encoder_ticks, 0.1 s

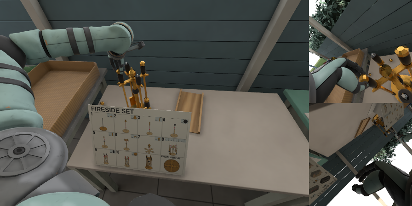R joints -19 65 9 113 -20 13 -14, 460 -438 317, 97 -26 -2, 26 96 -5, 16, tips 13 25 105, 20 54 105, 6 53 105. L joints 68 90 -64 107 100 -116 146, 463 468 338, 0 0 -100, -29 -96 0, 16, tips 13 -25 104, 20 -54 106, 5 -54 105. Torso joints 290. Base. Head 32 44. Camera 101 43 702, 56 38 -73, 53 -85 -4
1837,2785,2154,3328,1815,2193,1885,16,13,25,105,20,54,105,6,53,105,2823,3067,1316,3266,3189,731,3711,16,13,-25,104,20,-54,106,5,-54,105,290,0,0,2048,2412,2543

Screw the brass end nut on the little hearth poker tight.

1837,2786,2153,3329,1815,2192,1885,16,13,25,105,20,54,105,6,54,105,2741,3140,1377,3314,3069,972,3387,2,15,-45,97,18,-42,101,5,-45,101,290,0,0,2048,2411,2543
